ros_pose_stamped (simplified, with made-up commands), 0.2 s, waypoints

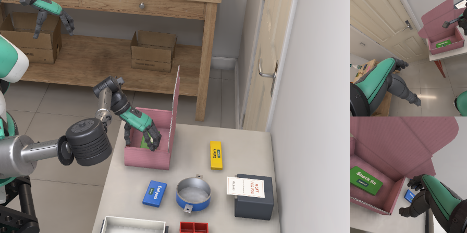R 506 -97 1000, -2 -11 -99, 89 -46 4, 69, tips 15 5 124, 21 89 126, 4 89 125, -12 90 122, -27 89 109. L 306 281 1219, 0 0 -100, -100 0 0, 96, tips 15 12 123, 21 -106 124, 4 -106 125, -13 -107 122, -28 -104 102. Base. Camera 121 -1330 2095, 30 74 -61, 94 -33 6
right_pose: {position: {x: 0.5057, y: -0.0973, z: 1.0003}, orientation: {x: 0.854, y: 0.517, z: -0.034, w: 0.042}}
right_gripper: {position: 0.0691}
right_thumb: {thumb_x: 0.0150, thumb_y: 0.0050, thumb_z: 0.1244}
right_index: {index_x: 0.0208, index_y: 0.0891, index_z: 0.1256}
right_middle: {middle_x: 0.0039, middle_y: 0.0891, middle_z: 0.1253}
right_ring: {ring_x: -0.0122, ring_y: 0.0895, ring_z: 0.1215}
right_little: {little_x: -0.0269, little_y: 0.0885, little_z: 0.1094}
left_pose: {position: {x: 0.3061, y: 0.2815, z: 1.2195}, orientation: {x: 0.706, y: -0.708, z: 0.001, w: 0.002}}
left_gripper: {position: 0.0960}
left_thumb: {thumb_x: 0.0150, thumb_y: 0.0120, thumb_z: 0.1231}
left_index: {index_x: 0.0211, index_y: -0.1057, index_z: 0.1242}
left_middle: {middle_x: 0.0040, middle_y: -0.1062, middle_z: 0.1253}
left_ring: {ring_x: -0.0126, ring_y: -0.1069, ring_z: 0.1215}
left_little: {little_x: -0.0281, little_y: -0.1044, little_z: 0.1022}
base: {forward: 0.0000, left: 0.0000, turn_left: 0.000}

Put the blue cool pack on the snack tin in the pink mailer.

right_pose: {position: {x: 0.4909, y: -0.1433, z: 0.9759}, orientation: {x: 0.867, y: 0.498, z: -0.012, w: 0.035}}
right_gripper: {position: 0.0690}
right_thumb: {thumb_x: 0.0150, thumb_y: 0.0046, thumb_z: 0.1244}
right_index: {index_x: 0.0207, index_y: 0.0893, index_z: 0.1256}
right_middle: {middle_x: 0.0039, middle_y: 0.0892, middle_z: 0.1253}
right_ring: {ring_x: -0.0121, ring_y: 0.0897, ring_z: 0.1215}
right_little: {little_x: -0.0271, little_y: 0.0914, little_z: 0.1081}
left_pose: {position: {x: 0.3063, y: 0.2818, z: 1.2194}, orientation: {x: 0.706, y: -0.708, z: 0.000, w: 0.001}}
base: {forward: 0.0000, left: 0.0001, turn_left: 0.000}
